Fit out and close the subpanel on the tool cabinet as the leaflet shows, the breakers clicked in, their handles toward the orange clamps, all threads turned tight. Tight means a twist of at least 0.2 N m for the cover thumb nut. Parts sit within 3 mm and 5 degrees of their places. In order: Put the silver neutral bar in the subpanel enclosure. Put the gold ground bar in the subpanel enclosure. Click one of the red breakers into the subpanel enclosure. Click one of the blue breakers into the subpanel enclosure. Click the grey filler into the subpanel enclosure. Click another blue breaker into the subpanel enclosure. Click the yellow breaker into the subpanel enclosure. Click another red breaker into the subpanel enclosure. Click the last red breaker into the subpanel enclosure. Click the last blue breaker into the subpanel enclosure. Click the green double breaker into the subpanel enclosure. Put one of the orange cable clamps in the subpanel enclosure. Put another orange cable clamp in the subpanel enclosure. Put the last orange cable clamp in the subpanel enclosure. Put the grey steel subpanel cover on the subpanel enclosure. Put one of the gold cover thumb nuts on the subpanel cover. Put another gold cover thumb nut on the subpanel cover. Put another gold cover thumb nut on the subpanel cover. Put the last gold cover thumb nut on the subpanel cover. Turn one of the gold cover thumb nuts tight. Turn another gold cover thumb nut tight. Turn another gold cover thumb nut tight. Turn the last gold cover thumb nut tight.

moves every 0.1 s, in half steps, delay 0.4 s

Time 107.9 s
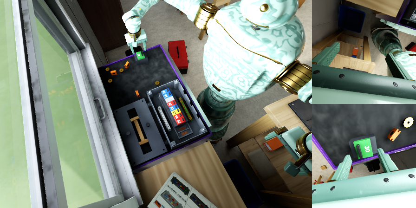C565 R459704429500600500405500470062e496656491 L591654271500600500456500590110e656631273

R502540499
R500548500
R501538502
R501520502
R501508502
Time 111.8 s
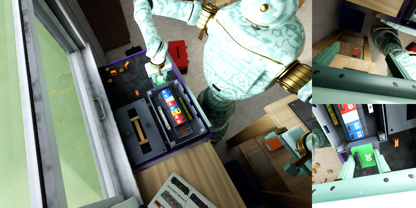C565 R492686364500600501406500465043e475633437 L591654270500600500456500590110e656631273

R554482393
R553482394497498500500
R553482394497498500500
R551488395497496500500
R544520409
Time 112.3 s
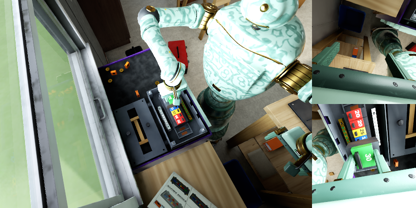C565 R505683339500600501407500463043e482629407 L591654270500600500456500590110e656631273

R535556429498498501500
R518584459
R504596486
R497590500
R498572501
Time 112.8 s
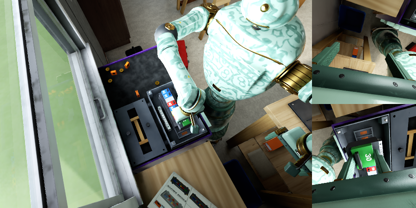C565 R519683310500600501408500461043e500629381 L591655270500600500456500590110e656631273

R500540500
R501514502
hold
hold
hold
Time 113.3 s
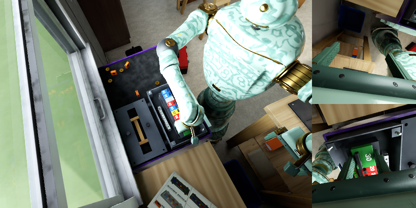C565 R521705306500600500408500460043e501643375 L591654270500600500456500590110e656631273

hold
R500496500
hold
R501496502
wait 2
R496500508
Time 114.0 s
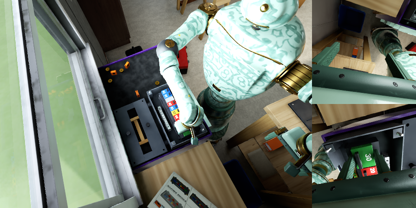C565 R521706306500600500408500460043e501644375 L591655270500600500456500590110e656631273

R493504516500502500500
R490506519
R490504516503502500500
R495504509
R498504504
R500508503
R501512502
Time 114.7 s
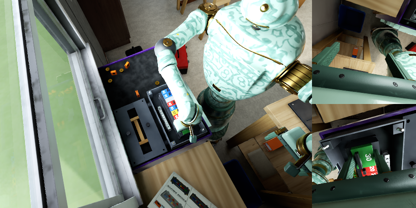C565 R520707309500600500408500461043e498644378 L591654270500600500456500590110e656631273

R501514502
R500512500
R498506501
hold
hold
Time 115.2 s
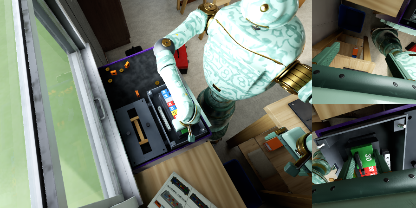C565 R519709310500600501408500461043e498645378 L591654270500600500456500590110e656631273

hold
R500510500
R501514502
R500520503
R498522501
R500508500
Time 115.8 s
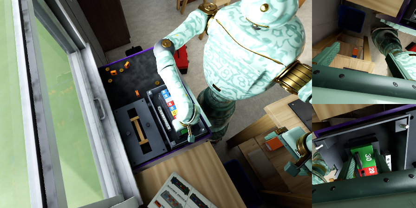C565 R519710310500600501408500461043e498646378 L591654270500600500456500590110e656631273

R500494500
R500492500
hold
hold
R500490500
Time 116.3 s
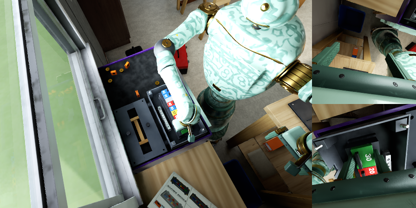C565 R519711310499600501408500462043e498646378 L591654271500600500456500590110e656631273

R500492500500500500510
hold
hold
hold
R500494503
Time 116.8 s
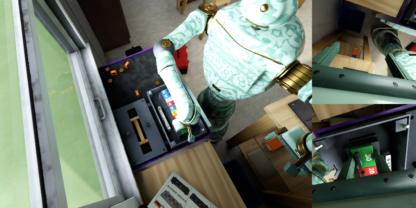C565 R519711310500600501408500461043e498646378 L591654270500600500456500590110e656631273

R500462503
R495430507500500500477
R469436531e474466537
R439462558
R417488576
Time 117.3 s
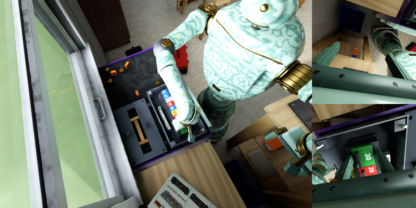C565 R519710310499600501408500461053e498645378 L591654270500600500456500590110e656631273

R411500581
R411506581
R411506581500502500500
R411506584
R411508584
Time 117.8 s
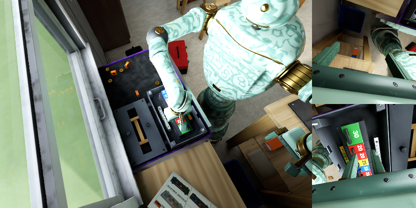C565 R510697318499600500408499462030e489638390 L591654270500600500456500590110e656631273

R411508581502502499500
R411506581
R413506583
R416512580
R430538566
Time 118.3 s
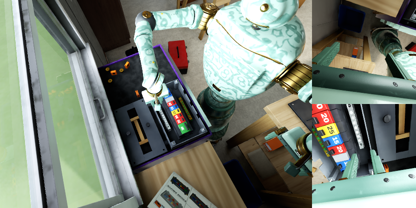C565 R484699342500600500407500462030e477638413 L591654270500600500456500590110e656631273

R446564550501502502500
R461572535
R472562526
R486536514
R497512505
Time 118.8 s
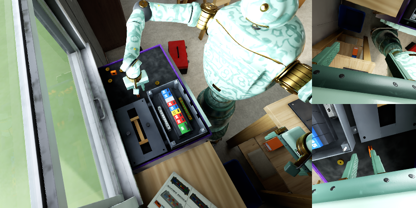C565 R463701360500600500407500463030e474641433 L591654271500600500456500590110e656631273

R500500500
hold
R500500500
R503510500
R506522501500498500500
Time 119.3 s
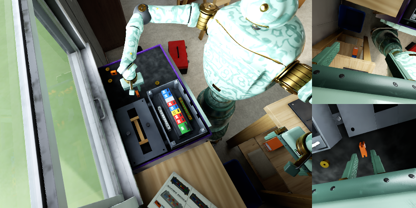C565 R455716367500600500407500464030e473647436 L591654271500600500456500590110e656631273

R504534502
R501538502
R500530500
R502520499
hold
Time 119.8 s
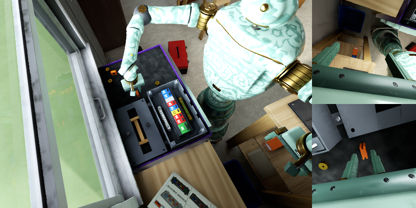C565 R456719367500600500407500463030e472648436 L591654270500600500456500590110e656631273

R501502502
hold
R501500502498500501469
hold
R500498500500500500500
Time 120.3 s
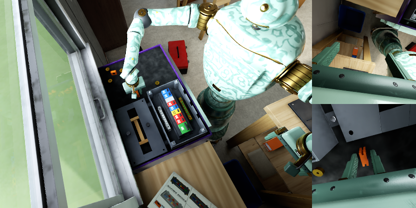C565 R456725367500600501407500463030e472652435 L591654270500600500456500590110e656631273

hold
hold
hold
R512462498
R525422492499500498500
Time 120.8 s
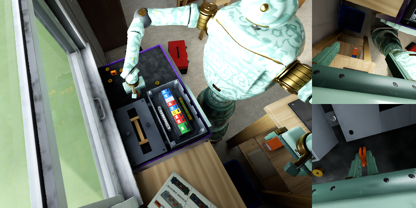C565 R456725367500600500407500463012e472652435 L591654270500600500456500590110e656631273

R539398488496500498500
R553394485496500498500
R569406480495500497500
R584426472495498497500
R601458466493498495500
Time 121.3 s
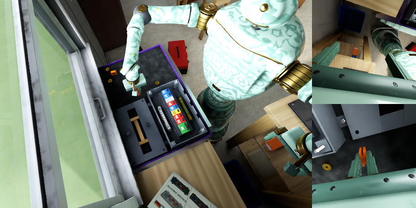C565 R459715366500600499407500463012e472648436 L591654270500600500456500590110e656631273

R614484463491498495500
R620500463491500495500
R622502462491500495500
R622502459491498495500
R620504460491498495500
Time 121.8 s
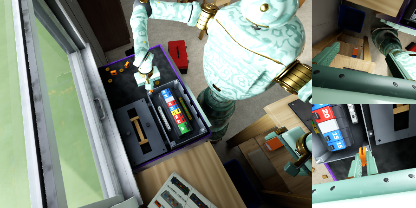C565 R477697360502600494407499462012e474639436 L591654270500600500456500590110e656631273

R614514463491498495500
R607524466491498495500
R591528472492498494500
R572526477493500495500
R541516487
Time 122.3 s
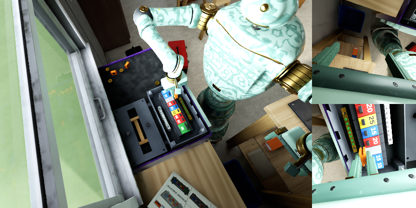C565 R509697350505599486408499462012e475641422 L591654270500600500456500590110e656631273

R515506496
hold
hold
hold
R501506502
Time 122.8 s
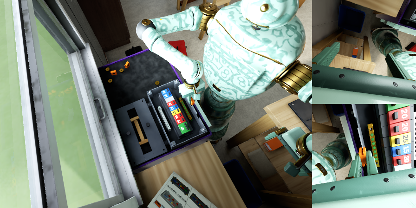C565 R530703343508598480408500461012e478646408 L591655270500600500456500590110e656631273

R501512502499498498500
R501512502
R500510500
R500512500
R500516500
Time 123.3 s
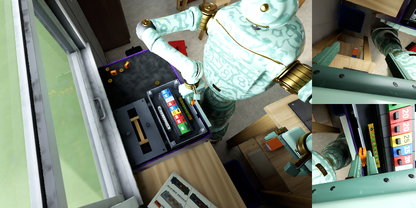C565 R530704343509598480408500461012e477646408 L591654270500600500456500590110e656631273

R500512503
R499504506501500502500
R499502506512500505500
R501504502522502511500
R503508500527502511500
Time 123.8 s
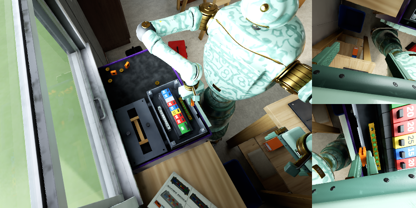C565 R530707343509597480408500460012e477649408 L591654270500600500456500590110e656631273

R502508499525500511500
R500504500516500507500
hold
hold
hold
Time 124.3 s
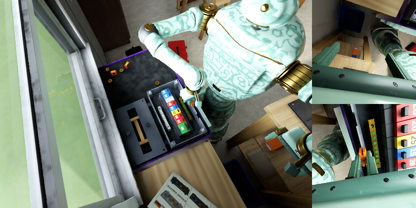C565 R530709343503600495408500461012e480646401 L591655270500600500456500590110e656631273

R500508500
R500518500
R500522500
R501520502500498500510
R501512502
hold
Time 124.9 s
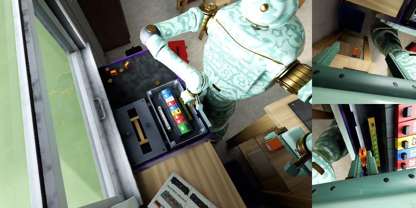C565 R530710343500600500408500461012e483644397 L591654270500600500456500590110e656631273

R500500500
R500494500
R501460502
R497426505500502500500
R469426528500510500500
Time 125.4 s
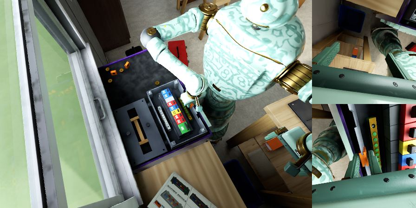C565 R530714343500600500408500460022e483647396 L591654270500600500456500590110e656631273

R437446552500518500508
R414474569500522500500
R406494578500524500500
R404504579500526500500
R404504579503526500500
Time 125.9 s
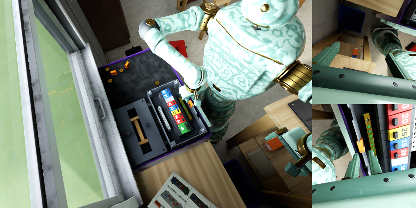C565 R526701347500600500406500465024e482640401 L591655270500600500456500590110e656631273

R404508579503526500500
R403514580501526502500
R403520580501526502500
R406524581501524502500
R406526578501524502500
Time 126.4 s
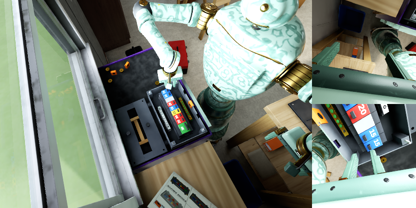C565 R501700367501600499401501486030e474639431 L591654270500600500456500590110e656631273

R404524579501526502500
R404524579501526502500
R404526579501526502500
R404526579501526502500
R406524581503524500500
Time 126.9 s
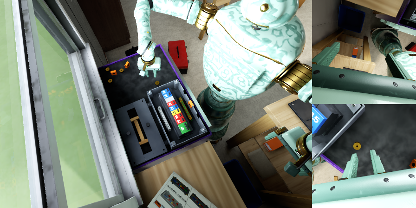C565 R478705385501600499400501507030e476645458 L591654270500600500456500590110e656631273

R410524577503524500500
R414524571501524502500
R424520562501520502500
R441516551501516502500
R466508531
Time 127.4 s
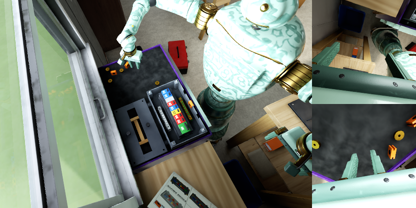C565 R451712407501600499405501532030e482650472 L591654270500600500456500590110e656631273

R489504512
hold
R500500500501500502500
R500502500
R504512502
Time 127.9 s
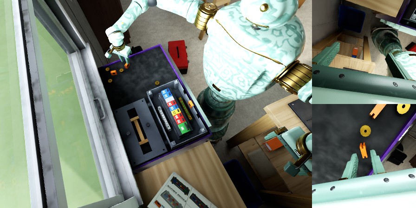C565 R436716419501600499411501545030e483652474 L591654271500600500456500590110e656631273

R505524503
R504534502
R501538502e497502497
R500530500
R500518500
